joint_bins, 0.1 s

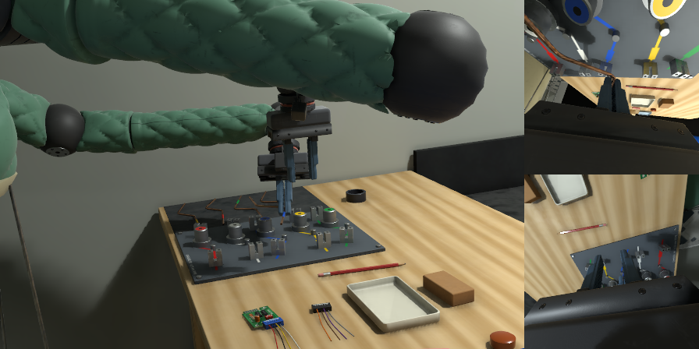R joints -1 78 -11 130 73 -88 6, 510 -473 1002, 0 0 -100, -58 81 0, 30. L joints 58 -10 -76 62 88 -93 -94, 630 -381 889, -55 -17 -82, 30 -95 0, 3. Torso joints 805. Camera -577 -902 1308, 88 41 -25, 41 -91 -8

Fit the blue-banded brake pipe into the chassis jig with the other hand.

128 128 128 128 128 128 128 70 128 127 126 124 127 126 120 1 128
